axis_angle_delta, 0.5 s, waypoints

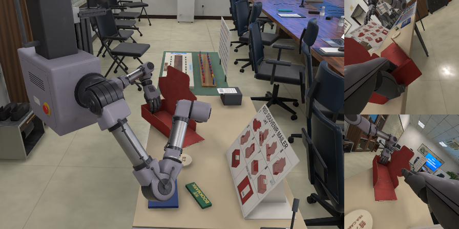R 459 -240 949, 18 19 -97, 69 68 26, 30, tips 55 104 74, 30 143 97, 5 153 102, -20 144 97, -44 122 85. L 596 238 810, 0 0 -100, 20 98 0, 9, tips 15 -48 121, 23 -73 125, 5 -73 124, -13 -72 122, -33 -71 109. Base. Camera -440 -1056 1664, 60 64 -47, 73 -68 1

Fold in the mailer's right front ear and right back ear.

right gripper: 3.0; index: 0.0 -0.1 0.0; middle: 0.0 0.1 0.0; ring: 0.0 0.0 0.0; little: 0.0 0.0 0.0
left position: 0.0 0.0 0.0; gripper: 5.9; thumb: 0.0 3.4 0.4; index: 0.2 -1.5 0.0; middle: 0.0 -1.6 0.1; ring: -0.1 -1.5 0.0; little: -0.3 -1.4 0.0
base: 0.0 0.0 0.0
